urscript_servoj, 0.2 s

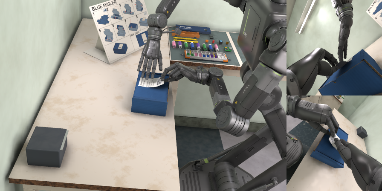R joints 102 39 -128 101 -62 29 140, 432 -114 906, -1 -6 -100, 18 98 -6, 30, tips 55 104 74, 27 144 97, 4 153 102, -17 140 103, -40 124 84. L joints 25 13 -86 107 -70 -95 77, 387 -7 922, 83 19 -53, -55 3 -84, 0, tips 15 -41 124, 24 -52 125, 7 -53 125, -10 -43 55, -22 -42 51. Torso joints 343. Base. Camera 550 1309 1694, -5 -83 -55, -100 0 9
servoj([1.7747, 0.6759, -2.2259, 1.7572, -1.0830, 0.5117, 2.4483]) # right
rq_move(176) # right
set_thumb([0.055, 0.104, 0.074]) # right
set_index([0.027, 0.144, 0.097]) # right
set_middle([0.004, 0.153, 0.102]) # right
set_ring([-0.017, 0.140, 0.103]) # right
set_little([-0.040, 0.124, 0.084]) # right
servoj([0.4316, 0.2229, -1.4943, 1.8622, -1.2235, -1.6615, 1.3372]) # left
rq_move(255) # left
set_thumb([0.015, -0.041, 0.124]) # left
set_index([0.024, -0.052, 0.125]) # left
set_middle([0.007, -0.053, 0.125]) # left
set_ring([-0.010, -0.043, 0.055]) # left
set_little([-0.022, -0.042, 0.051]) # left
set_torso([0.343])
set_base([0.000, 0.000, 0.0000])

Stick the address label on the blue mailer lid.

rq_move(177) # right
set_index([0.027, 0.143, 0.097]) # right
set_middle([0.005, 0.153, 0.102]) # right
set_ring([-0.017, 0.145, 0.097]) # right
servoj([0.4314, 0.2225, -1.4948, 1.8631, -1.2236, -1.6619, 1.3361]) # left
set_thumb([0.016, -0.051, 0.121]) # left
set_index([0.023, -0.047, 0.123]) # left
set_middle([0.006, -0.049, 0.124]) # left
set_little([-0.021, -0.041, 0.051]) # left
set_base([0.000, 0.000, -0.0001])
